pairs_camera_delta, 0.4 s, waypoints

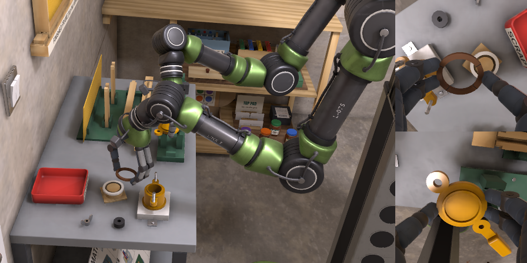R -79 -17 1416, -9 82 57, -21 -57 79, 52, tips 0 -35 145, 12 34 147, -12 34 147. L -175 100 1270, -21 87 44, -81 -41 42, 46, tips 0 32 145, 12 -32 147, -12 -31 146. Base. Camera 920, 8 -82 -57

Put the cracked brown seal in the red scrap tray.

R: position x=+0 y=-1 z=+0 grip=-15 thumb thumb_x=+0 thumb_y=+16 thumb_z=-3 index index_x=+0 index_y=-14 index_z=-2 middle middle_x=+0 middle_y=-13 middle_z=-2 | L: position x=-176 y=-11 z=+29 rotation rx=-18.6 ry=-9.4 rz=+17.9 grip=-15 thumb thumb_x=+0 thumb_y=-16 thumb_z=-4 index index_x=+0 index_y=+13 index_z=-3 middle middle_x=+0 middle_y=+12 middle_z=-2 | base forward=+0 left=+0 turn_left=+0.0
